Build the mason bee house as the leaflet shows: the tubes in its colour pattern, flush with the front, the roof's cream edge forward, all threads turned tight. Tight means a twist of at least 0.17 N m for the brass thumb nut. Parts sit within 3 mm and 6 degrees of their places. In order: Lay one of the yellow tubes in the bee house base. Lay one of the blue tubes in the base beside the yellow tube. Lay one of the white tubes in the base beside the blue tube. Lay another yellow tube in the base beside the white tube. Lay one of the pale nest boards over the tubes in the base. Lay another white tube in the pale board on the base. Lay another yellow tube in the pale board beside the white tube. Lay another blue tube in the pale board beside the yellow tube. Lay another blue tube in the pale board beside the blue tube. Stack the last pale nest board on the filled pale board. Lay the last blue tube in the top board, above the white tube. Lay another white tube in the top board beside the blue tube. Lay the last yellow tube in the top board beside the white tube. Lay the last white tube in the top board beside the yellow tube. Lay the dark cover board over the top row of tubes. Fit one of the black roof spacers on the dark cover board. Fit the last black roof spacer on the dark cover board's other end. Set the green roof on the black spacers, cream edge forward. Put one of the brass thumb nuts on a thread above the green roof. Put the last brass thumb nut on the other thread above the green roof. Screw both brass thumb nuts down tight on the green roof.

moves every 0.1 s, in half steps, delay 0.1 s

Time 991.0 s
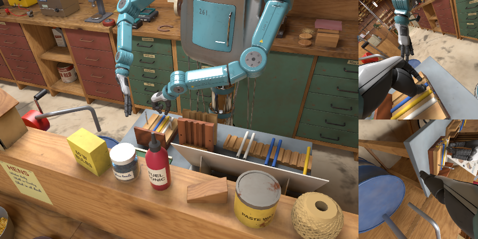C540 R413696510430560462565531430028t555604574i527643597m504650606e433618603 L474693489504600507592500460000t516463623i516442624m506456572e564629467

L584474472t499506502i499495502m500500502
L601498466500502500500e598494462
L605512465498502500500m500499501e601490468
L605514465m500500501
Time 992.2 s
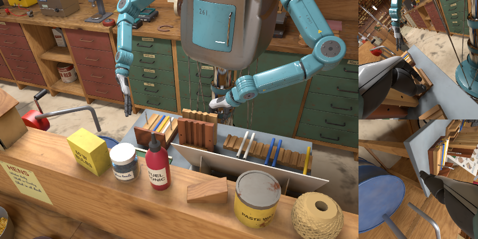C540 R413696510430560462565531430028t555604574i527643597m504650606e433618603 L538694467502600503591500458005t515467625i515439625m506457574e625615458

L606512463
L606512463
L608514463498502500500
L605512465
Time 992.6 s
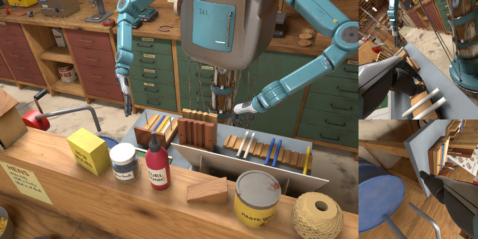C540 R413696510430560462565531430028t555604574i527643597m504650606e433618603 L561696459501600502590500457005t515467625i515439625m506457574e638606462

L601512466498502502500
L592512469
L571508476
L547504484498500500500
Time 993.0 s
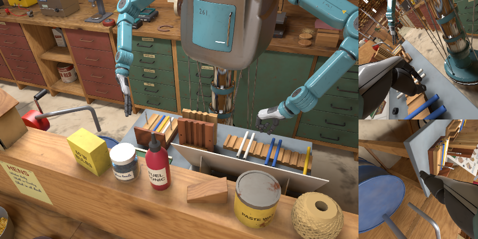C540 R413696510430560462565531430028t555604574i527643597m504650606e433618603 L582699452500600501590500456005t515467625i515439625m506457574e644600465

L524502490
L509502497
hold
hold
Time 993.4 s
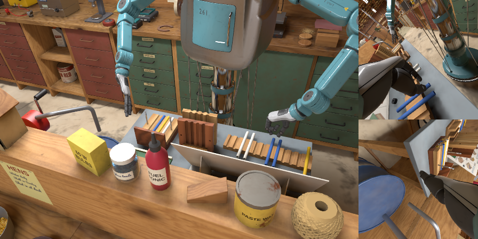C540 R413696510430560462565531430028t555604574i527643597m504650606e433618603 L586699450500600500590500456005t515467625i515439625m506457574e645599465

hold
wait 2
L500512500
L500524500
L500528502
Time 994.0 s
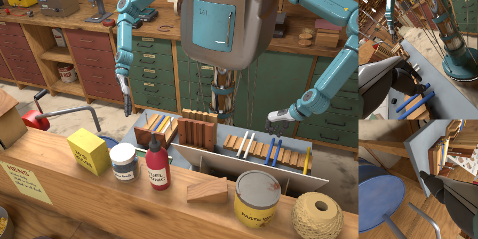C540 R413696510430560462565531430028t555604574i527643597m504650606e433618603 L586701451500600500590500456005t515467625i515439625m506457574e644601465

L502528500
L502524500e489516496
L500520500t500496500i500503500
L498512500500502500500t500493500i500505500
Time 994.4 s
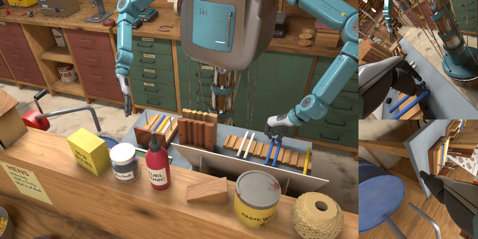C540 R413696510430560462565531430028t555604574i527643597m504650606e433618603 L586707451500600500590500456005t515467625i515439625m506457574e642605465

L500504500
Lt500497499i500502499
Lt501494498i501506498m500500499
Lt501490496i502511496m500500497
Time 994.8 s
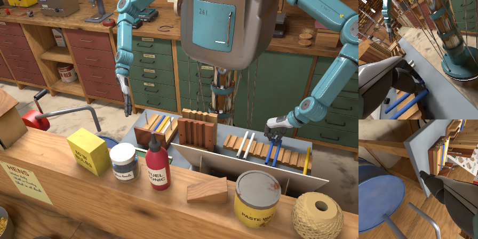C540 R413696510430560462565531430028t555604574i527643597m504650606e433618603 L586708451500600500590500456001t515464625i516440626m506457574e642605465

Lt501487496i502512496
Lt501488496m500500497
L500494500t501487496i502512496m500500497
L500476500m500500497
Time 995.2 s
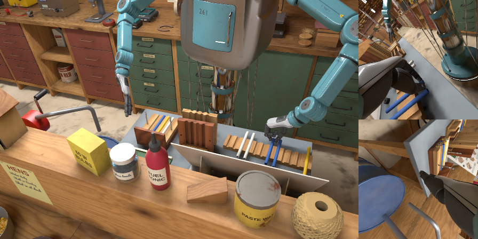C540 R413696510430560462565531430028t555604574i527643597m504650606e433618603 L586707451500600500590500455000t515463625i516442625m507456571e642605465

Rm500499500 L498450500m500500497
Rm500503496 L496422501
L489404504t502488496m500500497
L481396507
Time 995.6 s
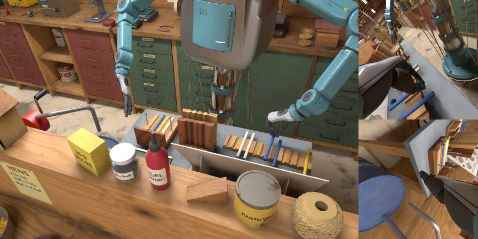C540 R413696510430560462565531430027t555604574i527643597m504648608e433618603 L586695451500600500590500456000t515463625i516442625m507456568e646593465

L470396511
L455402517m500500497
L439412522
L427424526502498500500
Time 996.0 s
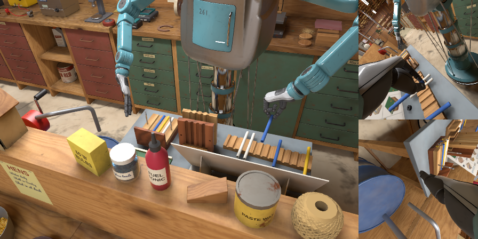C540 R413696510430560462565531430028t555604574i527643597m504650607e433618603 L578673454500600500590500455000t515463625i516442625m507456565e649582466

L414438530m500499499
L405456535
L399470536502498500500
L396482537
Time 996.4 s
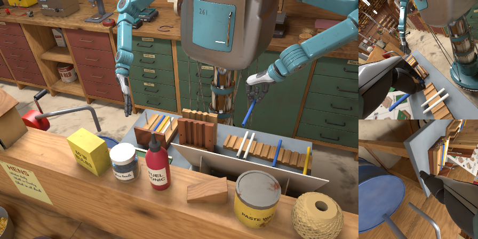C540 R413696510430560462565531430028t555604574i527643597m504650606e433618603 L559661461500600500590500456000t515463625i516442625m507455563e643592461

L394490539e425580465
L394498539502498500500e412576467
L394502539e403572471
L394504539
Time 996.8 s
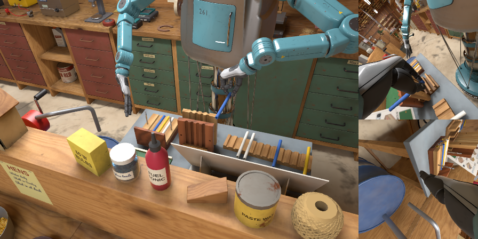C540 R413696510430560462565531430028t555604574i527643597m504650606e433618603 L536659469501600501590500457000t515463625i516442625m507455563e625609454

L394502539500498500500
L394502537
L394502537
L396502539502500500500
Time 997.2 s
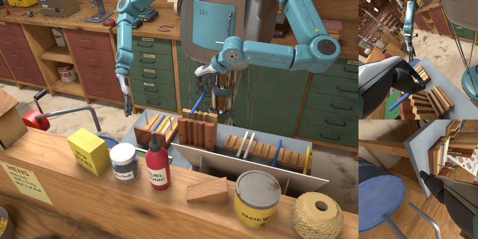C540 R413696510430560462565531430028t555604574i527643597m504650606e433618603 L513660477501600502591499458000t515463625i516442625m507455563e601620453

L396504539
L396506539500498502500
L396514537500498502500
L401530536
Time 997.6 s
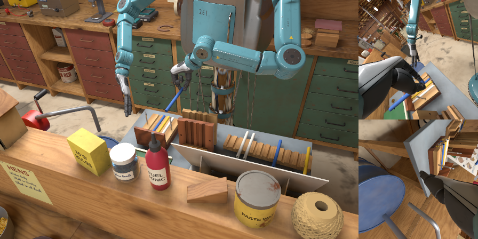C540 R413696510430560462565531430028t555604574i527643597m504650606e433618603 L491661485502600503591500459000t515463625i516442625m507455563e577624457

L409550531500498500500
L425570526
L444586521
L465596512
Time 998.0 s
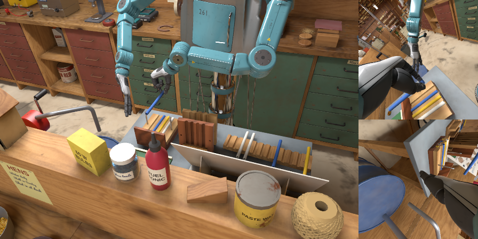C540 R413696510430560462565531430028t555604574i527643597m504650606e433618603 L472673492503600503591499459000t515463625i516442625m507455563e562628467

L483592505
L494570501
L500544500
L502520498
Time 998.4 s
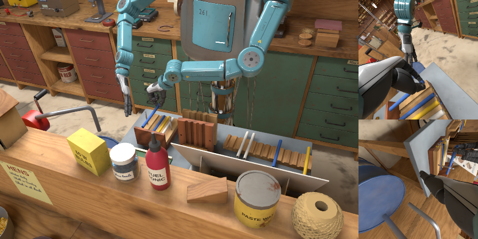C540 R413696510430560462565531430028t555604574i527643597m504650606e433618603 L469690493502600503591499459000t515463625i516442625m507455563e559631473

hold
L500502498
hold
hold
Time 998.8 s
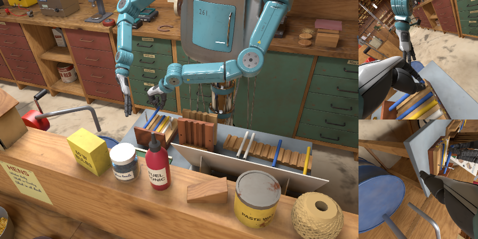C540 R413696510430560462565531430028t555604574i527643597m504650606e433618603 L469691493502600503591500459000t515463625i516442625m507455563e559632473

hold
hold
L499510494504498499500
L498520489507496497500
L496524489507496497500
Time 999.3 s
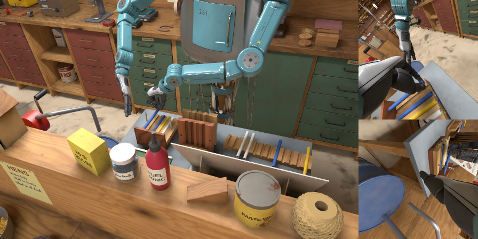C540 R413696510430560462565531430028t555604574i527643597m504650606e433618603 L469693492502600505592500460000t515463625i516442625m507455563e558632474

L495522493
L499522496502498498500
L500518498
L500510500
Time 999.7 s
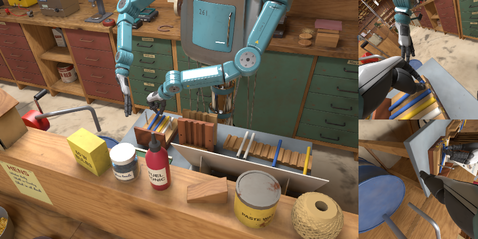C540 R413696510430560462565531430028t555604574i527643597m504650606e433618603 L468698491504600508593499462000t515463625i516442625m507455563e557632476

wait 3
Lt501494498i501506498
Lt501500500i500501500
Lt500501500i500499500
Lt500501500i500498500
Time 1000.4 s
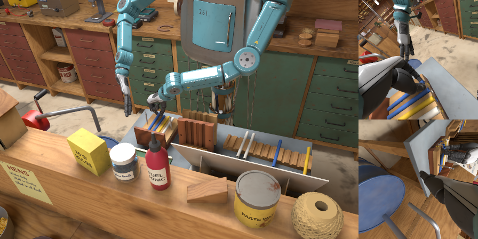C540 R413696510430560462565531430028t555604574i527643597m504650606e433618603 L468698491504600508593499462001t515464625i516441626m507455563e557632476

Lt500502500i500498500
Lt500502500i500497500
Lt500503500i499497500
Lt500504500i499499500m500500502
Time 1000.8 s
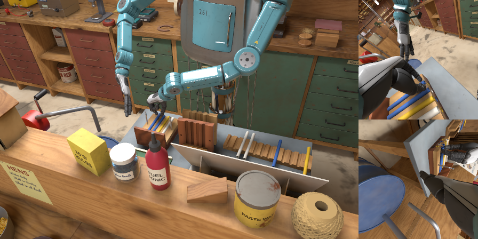C540 R413696510430560462565531430028t555604574i527643597m504650606e433618603 L468698491504600508593499462004t515466625i516438626m507455563e557632476

hold
Lt500504500i500501500
Lt500504500
Rm500499500
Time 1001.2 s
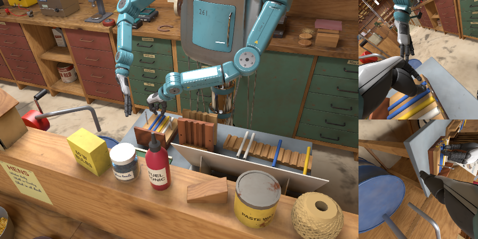C540 R413696510430560462565531430028t555604574i527643597m504650606e433618603 L468698491504600508593499462007t515468624i515437626m507455565e557632476

Rm500503496 Lt500504500
hold
Lm500501501
L500496500t500501501
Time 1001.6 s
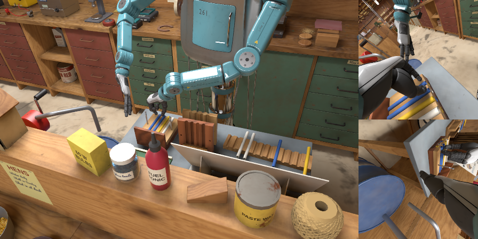C540 R413696510430560462565531430027t555604574i527643597m504649607e433618603 L468698491504600508593499462009t515470624i515437626m507455565e557632476

L500484500
L498472500t500499501m500500502
L498470500t500498500m500501503
L500478500m500502504
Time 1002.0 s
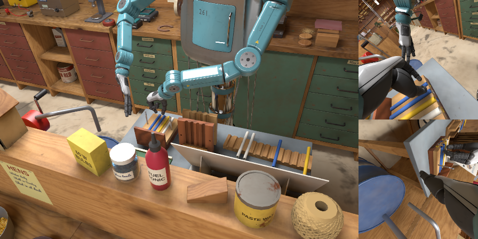C540 R413696510430560462565531430028t555604574i527643597m504650607e433618603 L468694491504600508593499462009t515471625i515437626m507456566e557631474

L500488498m500502504
hold
Lt500499500m499500502
Lm499499502
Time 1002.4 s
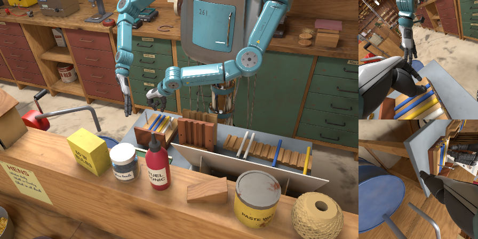C540 R413696510430560462565531430028t555604574i527643597m504650606e433618603 L468692491504600508593499462006t515469625i515437626m506458571e558631473

L500500502t503498500i500498500
Lt525487497i499479501m499497517
Lt545470485i502449493m498476545
Lt547453470i506433480m497425549
Lt525445458i508443473m499396517
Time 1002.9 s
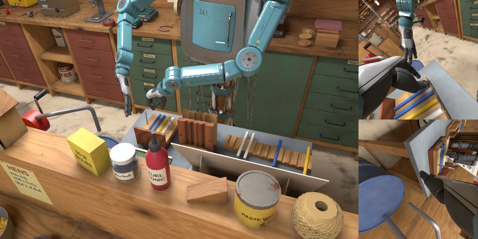C540 R413696510430560462565531430028t555604574i527643597m504650606e433618603 L468692491504600508593499462010t549452619i515405625m505450603e558631473

Lt497452460i509466477m500415490
Lt492472475i507485487
Lt493488488i504494494m501489491
Lt495495497m500493493
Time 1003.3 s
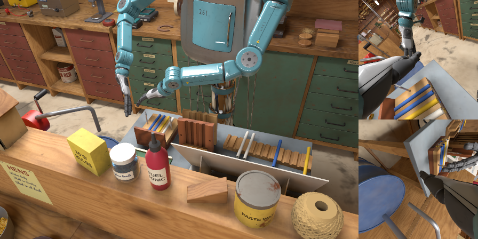C540 R413696510430560462565531430028t555604574i527643597m504650606e433618603 L468692491504600508593499462029t561399575i526358599m504353608e558631473

R500492500 L500496500
R502474500500502498500 L500490500t496499501m500496496
R504466503501506494500 L500478498t498500501
R509470506501512484500 L505468497e505486481
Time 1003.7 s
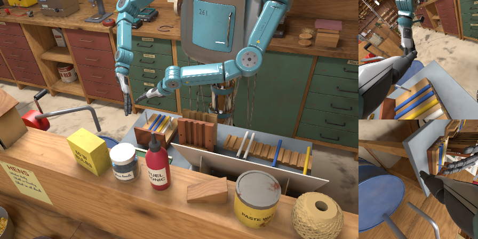C540 R413692510430561463564530430028t555604574i527643597m504650606e432615605 L468691491504600508593499462029t556396574i526357597m504347602e558631473

R514482511502518476500 L509458495
R518494511503522472500 L516450491498500500500
R520502512501522470500 L525448486496500497500
R522504512501522470500 L534452479495500495500
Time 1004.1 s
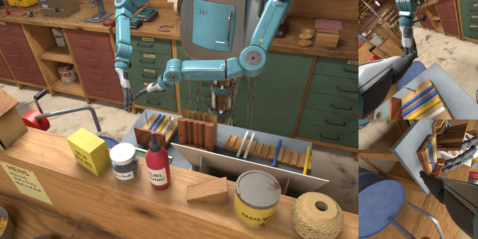C540 R417690513438573473558521422028t555604574i527643597m504650606e431613606 L471681490504600506593499462030t556396574i526357597m504346602e562627467

R523504510501522470500 L543460475495500495500
R523504510501520468500 L549470472495498495500
R525502510501520468500 L554478469495498495500
R525502508501520468500 L556486467493498495500
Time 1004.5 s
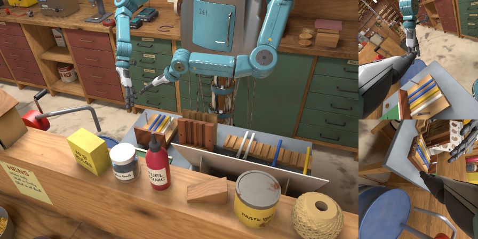C540 R422691516453586482549509413028t555604574i527643597m504650606e431612607 L480673484507600502593495463030t556396574i526357597m504346602e571625460

R525502508501520468500 L556490467493500495500
R525500506499520467500 L556492469493500495500
R532500503499518467500 L556490469493498495500
R534500502499518467500 L556490467493498495500
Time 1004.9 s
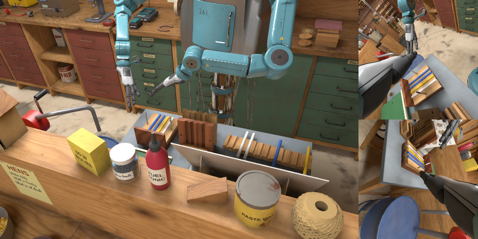C540 R429692517473595488536498407028t555604574i527643597m504650606e430611608 L492671477510599497593490464030t556396574i526357597m504346602e581623455

R535498500499518467500 L556490467495498495500
R537498496500518465500 L556492467495500495500
R541498495500516465500 L556492467493500495500
R544496491499516467500 L556490469493498495500
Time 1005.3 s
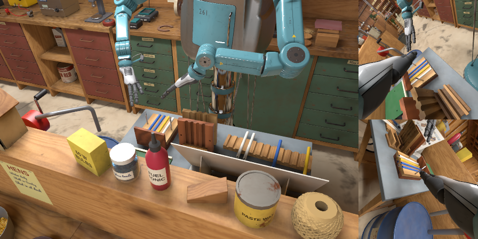C540 R438691517496599490522491403028t555604574i527643597m504650606e431611607 L505669469513599492593485466030t556396574i526357597m504346602e592620452

R546494490497516467500 L556490469493498495500
R549492486498516465500 L556490467493498495500
R549492484498516465500 L556490467493498495500
R552492482498516465500 L556490467493500495500
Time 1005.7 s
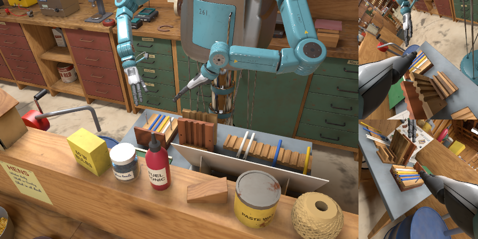C540 R449690514519597488507486401028t555604574i527643597m504650606e432613607 L517666462516598486593480468030t556396574i526357597m504346602e603616451

R554490481496516465500 L556488469493500493500
R555488477495516467500 L556486469491498492500
R555488477495516467500 L556484471489498494500
R557488473495514467500 L557484473489498492500
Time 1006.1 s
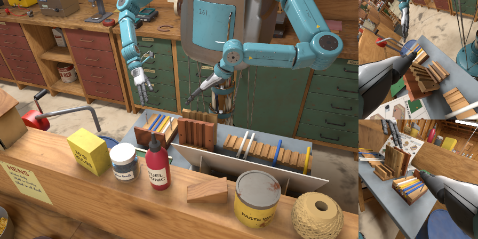C540 R461687510541589481491484402028t555604574i527643597m504650606e434618606 L530663455521596480592474470030t556396574i526357597m504346602e614610450

R559488474496514465500 L557480477488496490500
R560484472496514465500 L556476479486496489500
R560484470494514464500 L556474481484496489500
R558484467494514466500 L555472485482498489500
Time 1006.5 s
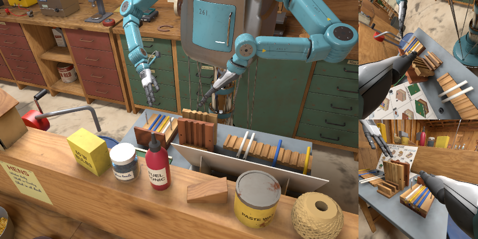C540 R474684503561575473477485404028t555604574i527643597m504650606e438624603 L542659450527592472591465476030t556396574i526357597m504346602e622604451

R558484469494514466500 L553474487482498489500
R556482469494514466500 L553480487482496487500
R556482469494514464500m500499500 L551498488482496487500
R554482469492514466500m500503496 L542522491484496489500
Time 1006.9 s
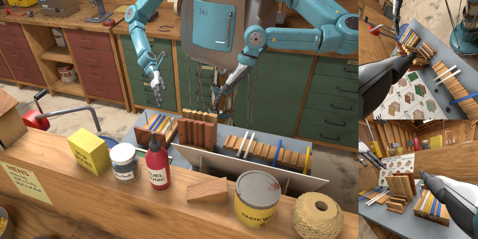C540 R487679496574556463463488408028t555604574i527643597m504650606e445632601 L554654447536584460588455483030t556396574i526357597m504346602e629599453

R554482469492514466500m500504495 L531544495489498492500
R552480470492514466500 L517558497494500497500
R548486470492514466500 L506564499
R548500470492512466500 L500566500498500500500e493520503
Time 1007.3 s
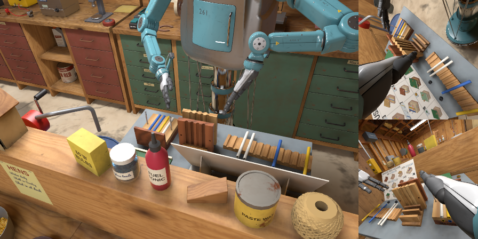C540 R499674489581533453452494413028t555604574i527643597m504650606e462645601 L560663445540580455586450488030t556396574i526357597m504346602e631602455

R543522473493512468500 L500558500
R532552479494510477500m500499500 L500548500500500500500
R520566487496508485500m500503496 L500538502
R511556496497504491500 L500526500
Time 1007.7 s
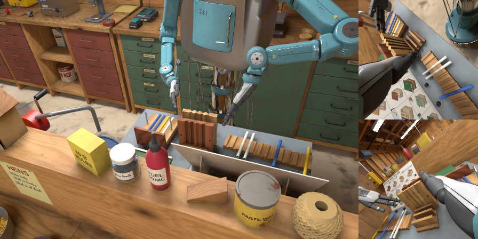C540 R507681483582514445445500417027t555604574i527643597m504649608e489653596 L560675445540579454586450488030t556396574i526357597m504346602e629606455

R504536499 L498516500
R500516500
hold
hold
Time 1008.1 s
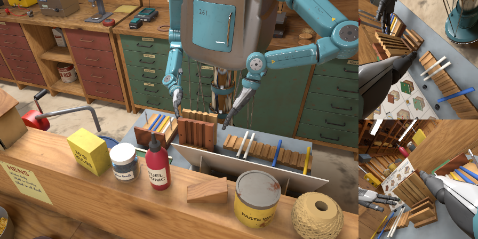C540 R508687483582511444444501417028t555604574i527643597m504650606e492653594 L560678445540579454586450488030t556396574i526357597m504346602e629607456

hold
Rm500499500
Rm500503496
hold
hold
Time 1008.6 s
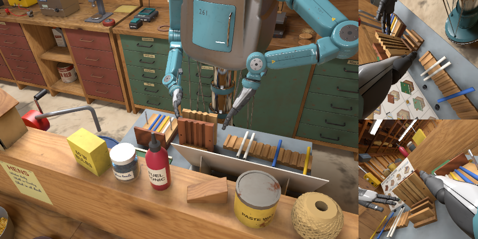C540 R508687483582511444444501417028t555604574i527643597m504650607e492653594 L560678445540579454586450488030t556396574i526357597m504346602e629607456

hold
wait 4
R504508499 L496506501
R509516495 L489514504
R511518494 L487518506
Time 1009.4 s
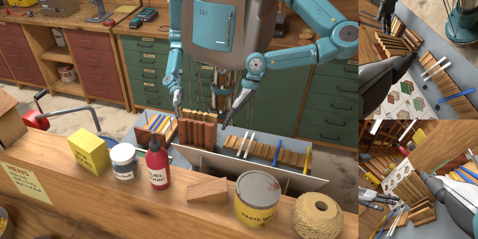C540 R508689483582511444444501417028t555604574i527643597m504650606e494653592 L559679446540579454586450488030t556396574i526357597m504346602e628608456

R511518496502500500500 L487518504
R511516496 L489516504
R509514497 L489512504
R511508496 L489506504
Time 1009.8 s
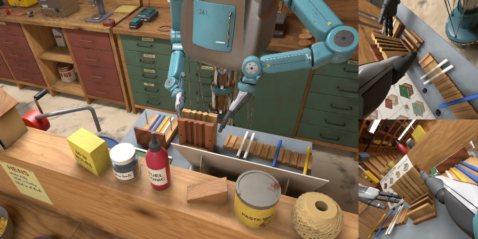C540 R511692482582512444444501417028t555604574i527643597m504650606e496654590 L556683447540579454586450488030t556396574i526357597m504346602e625611456

R513502494 L487502504
R513500496 L487500504
R512500498m500503496 L487498504
R511500496m500502496 L489498504
